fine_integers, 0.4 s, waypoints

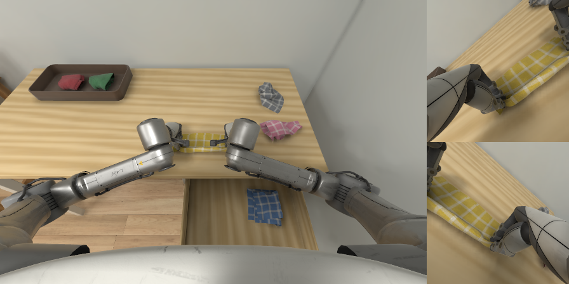R 522 -63 844, -5 0 -100, 100 6 -5, 0, tips 16 39 135, 25 53 135, 7 57 136, -11 53 132. L 523 143 846, -5 0 -100, -100 7 5, 0, tips 17 -40 135, 25 -52 135, 6 -55 135, -12 -52 131. Base. Head 0 56. Camera 126 1 1459, 56 0 -83, 0 -100 0
52205,-6279,84440,-21284,-22589,602,22,1647,3861,13533,2477,5278,13520,651,5730,13574,-1120,5261,13168,52262,14285,84573,21247,-22684,-489,0,1672,-4015,13537,2549,-5234,13501,648,-5456,13484,-1179,-5234,13144,0,0,0,13,9759

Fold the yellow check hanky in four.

52201,-6288,84429,-21284,-22590,607,3374,1469,2554,13359,2460,7608,13493,657,7563,13446,-1123,7608,13122,52290,14275,84553,21249,-22684,-488,3362,1397,-2509,13431,2530,-7621,13606,652,-7532,13471,-1182,-7534,13099,4,-8,-3,13,9759
